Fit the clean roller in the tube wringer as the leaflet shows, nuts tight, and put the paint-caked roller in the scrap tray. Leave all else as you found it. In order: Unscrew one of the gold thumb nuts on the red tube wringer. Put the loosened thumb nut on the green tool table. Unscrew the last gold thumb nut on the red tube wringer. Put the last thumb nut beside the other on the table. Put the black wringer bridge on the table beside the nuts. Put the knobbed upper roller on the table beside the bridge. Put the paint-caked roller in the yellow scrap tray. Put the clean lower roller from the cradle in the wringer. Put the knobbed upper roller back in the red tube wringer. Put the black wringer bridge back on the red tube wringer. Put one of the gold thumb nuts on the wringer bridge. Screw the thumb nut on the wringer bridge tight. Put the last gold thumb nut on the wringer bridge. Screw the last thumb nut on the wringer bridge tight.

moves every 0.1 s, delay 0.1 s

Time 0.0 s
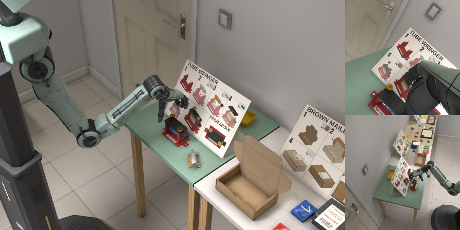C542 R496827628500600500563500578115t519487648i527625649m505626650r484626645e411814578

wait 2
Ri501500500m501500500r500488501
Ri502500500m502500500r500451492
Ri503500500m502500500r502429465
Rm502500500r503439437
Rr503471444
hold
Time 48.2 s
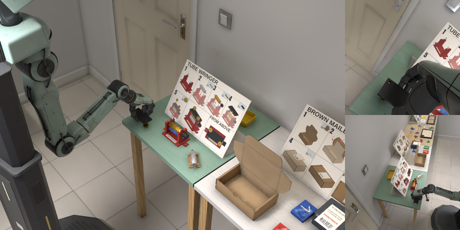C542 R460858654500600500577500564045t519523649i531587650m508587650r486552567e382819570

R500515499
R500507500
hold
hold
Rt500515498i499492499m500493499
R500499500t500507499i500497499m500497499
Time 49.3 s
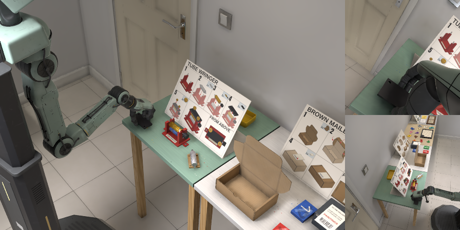C542 R460862654500600500577500564049t519521649i531588650m508589650r486552567e382819569

R500497500t500494500i500506500m500506500r500499502
R500492500t500492500i500509500m500509500r500498506
R500485500t500495500i500507500m500507500
R500477500r500499506
R500470500r500499506
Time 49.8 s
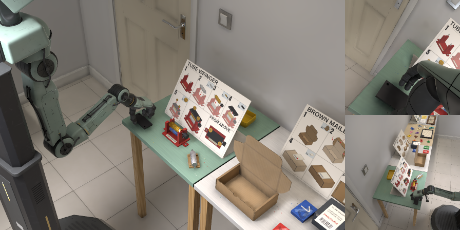C542 R460857654500600500577499564064t519514649i531597650m508597650r487550573e382819570

R500463499r500499505
R502459498r500499504
R514464492t500501500r500499502
R527473485
R536485480
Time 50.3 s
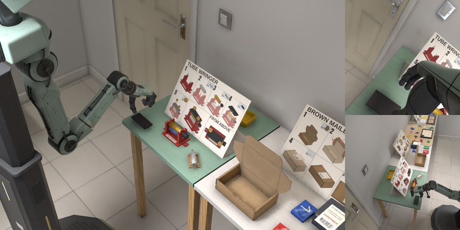C542 R464838651501600501577499564064t519514649i531597650m508598650r487548579e389819576

R541495477
R543500475500499500500
R543500475
R542499476
R540499477
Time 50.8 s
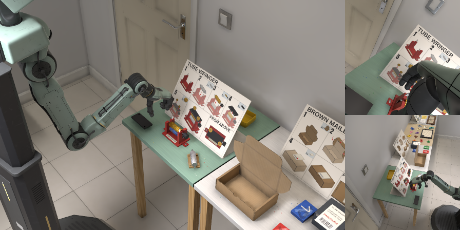C542 R487836638500600501576500565064t519514649i531597650m508598650r487548580e401817578

R535500479
R529501483
R520504488
R512508493
R505506497
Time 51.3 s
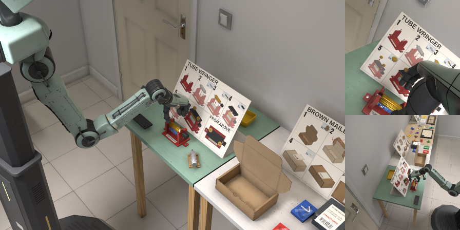C542 R503837629500600501576500565064t519514649i531597650m508598650r487548580e410815578

R501502500
hold
hold
R499512500t500502500i500498500m500498500
R499523500t500505500i500495500m500495500
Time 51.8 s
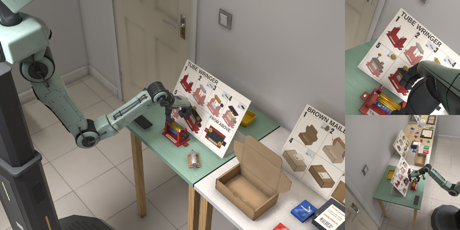C542 R504838629501600501577499564064t519514649i531597650m508598650r487548580e409815578

R499526500499500500500t500508500i500491500m500491500
R500523500t500510500i500494500m500494500
R500520500t500504500i500495500m500495500
R500516500t500503500i500496500m500496500
R500508500t500499500i500499500m500499500
